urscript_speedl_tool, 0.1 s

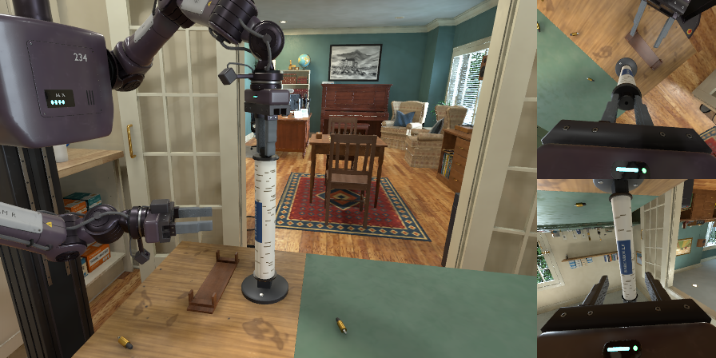R -133 276 618, 98 1 19, -19 0 98, 65. L -5 123 642, 0 100 1, -50 0 87, 27. Base. Camera 473, 0 29 96, 100 -1 0

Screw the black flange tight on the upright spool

speedl(in_tool([0.000, 0.000, 0.000, 0.00, 0.00, 0.00]), a=5) # right
rq_move(105) # right
speedl(in_tool([0.000, 0.000, 0.000, 0.00, -0.01, 0.06]), a=5) # left
rq_move(208) # left
set_base([0.000, 0.000, 0.00])
